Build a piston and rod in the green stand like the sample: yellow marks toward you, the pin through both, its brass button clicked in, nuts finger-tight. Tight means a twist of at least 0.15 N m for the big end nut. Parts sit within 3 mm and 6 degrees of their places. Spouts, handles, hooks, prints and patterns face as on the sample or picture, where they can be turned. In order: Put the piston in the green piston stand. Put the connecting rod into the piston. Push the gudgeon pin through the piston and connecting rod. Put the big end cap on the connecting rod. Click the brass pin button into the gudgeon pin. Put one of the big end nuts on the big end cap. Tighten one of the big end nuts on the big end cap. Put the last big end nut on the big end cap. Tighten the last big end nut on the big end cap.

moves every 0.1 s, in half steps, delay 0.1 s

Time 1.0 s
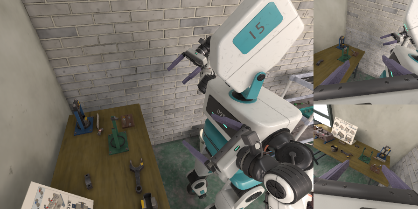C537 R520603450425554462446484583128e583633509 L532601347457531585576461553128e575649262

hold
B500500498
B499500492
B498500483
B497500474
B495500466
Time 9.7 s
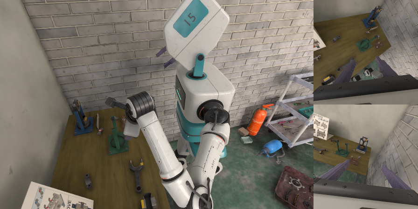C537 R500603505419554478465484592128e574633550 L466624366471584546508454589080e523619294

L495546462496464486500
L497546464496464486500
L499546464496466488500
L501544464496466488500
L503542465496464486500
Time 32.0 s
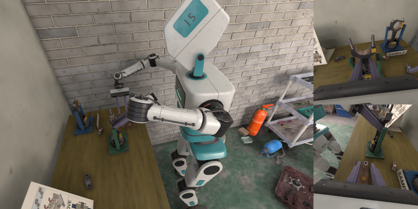C537 R435678458517567427403500477038e489616541 L431662412418553479475500597023e480590360

hold
hold
L502498500500500500500
hold
L500498500
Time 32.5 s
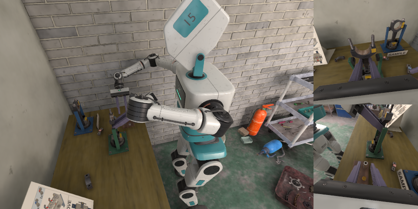C537 R435678458517567427403500477038e489616541 L431662412418553478474500597023e480590361

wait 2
L502500500
L504504501
L504508501500500502500
L504508501
L502508500
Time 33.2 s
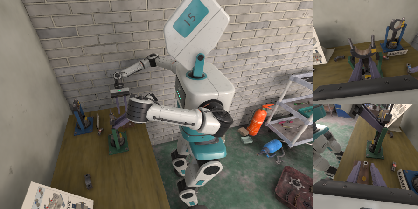C537 R435678458517567427403500477038e489616541 L432664412418553478474500596023e480592361

L500508500
L500508500
L500508502
L502510502
L502510500
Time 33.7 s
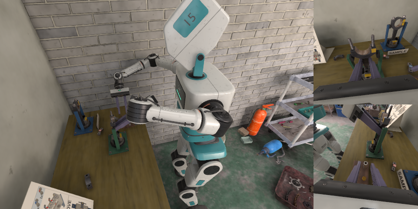C537 R435678458517567427403500477038e489616541 L432666412418553478474500597023e479594362

L500508498
L500508500
L502508500
L502508500
L500508500
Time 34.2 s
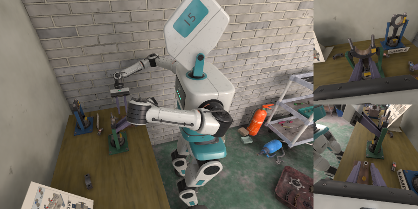C537 R435678458517567427403500477038e489616541 L432670412418553478474500597023e479596363

L500508502
L502506502
L502504500
hold
L500500500
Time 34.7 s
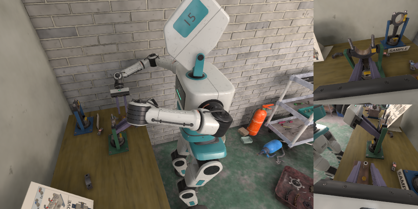C537 R435678458517567427403500477038e489616541 L432672412418553478474500597023e479597363

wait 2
R501506494 L500502500500500500515
R504514485
R505524475
R506528471
R506526473
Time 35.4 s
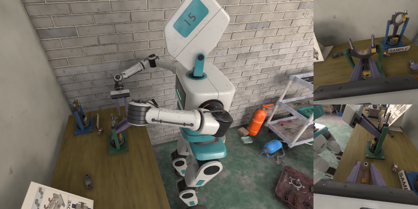C537 R436682454517567427403500477038e487618539 L432672412418553478474500596031e479597363

R505520479
R502512488
R501506496
R500502498
hold
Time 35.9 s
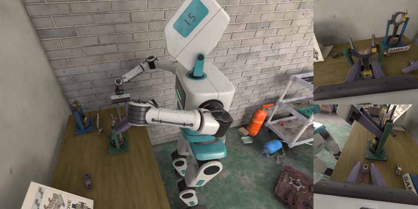C537 R437686450517567427403500477038e486620538 L432672412418553478474500597038e479597363

R498500500502500500462
hold
hold
hold
hold
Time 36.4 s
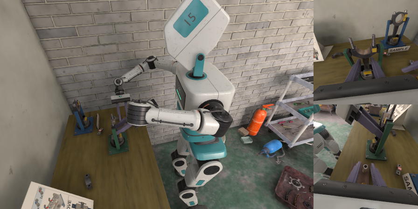C537 R437686450517567428403500477025e486619538 L432672412418553478474500597038e479597363

hold
hold
hold
R500486500 L510492503
R502468498500500502500 L523484505
R509448489505494505500e501468504 L544476510500500498500
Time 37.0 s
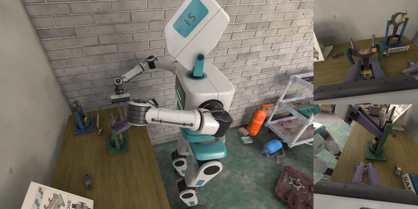C537 R437683450517567428403500477018e486618538 L434670412418553478474500597038e479596364

R519438479512490511500e494458499 L560472510501500492508
R528448466518484516500e489456493 L566486499504500481500
R533464457521482519500e483458482 L566506483504500471500
R534470453523480521500 L556516468504502467500
R534472455523478521500 L543520460503506465500e510490426
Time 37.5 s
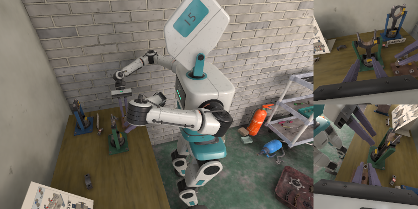C537 R444670441515581443408490462018e483606535 L451668410429568480475502597046e480593357

R533474459521478521500 L525520446502512467500
R531478462521480521500 L510520436500518470500
R529480464521480521500 L494518428501524474500
R528484468519478522500 L480514426499526478500
R527488474519476522500 L474512429497528480500
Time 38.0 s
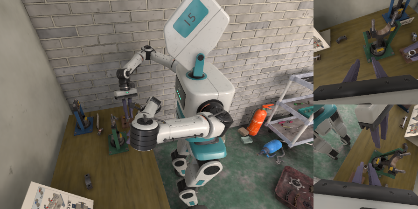C537 R453664430506593463421482442018e477595525 L452673393447585492494506600046e489592327

R524492481519476522500 L471512433497530480500e556498420
R522496483517476522500 L470510439495530480500
R522500487517476522500 L470508443496530482500
R519502491517476522500 L469508450494530483500
R517506492517474522500 L468510454494530483500
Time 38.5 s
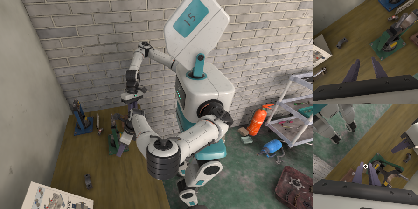C537 R459664426491597479441478422018e473586514 L444676376463593501523508597046e502593311

R515510494517474522500 L466510458494530483500
R513514494515474522500e495474460 L467508462494530483500
R509516495515474524500 L467506466492532485500
R507520495513474524500 L465506468492532485500
R505524493513474522500 L466506472492532485500
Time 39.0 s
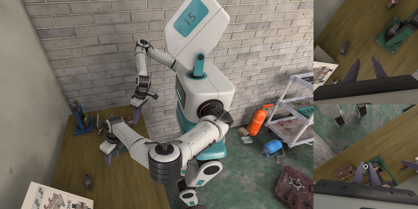C537 R462668424473596490468481407018e472580502 L435678366479598504551507586046e500595311

R501528494513474522500 L464504475492532487500
R499530492511474525500 L465504476492532487500
R497534492511474525500 L463504479492532487500
R495538495511474525500 L461504479492534487500
R495540493509472525500 L463504479492532487500
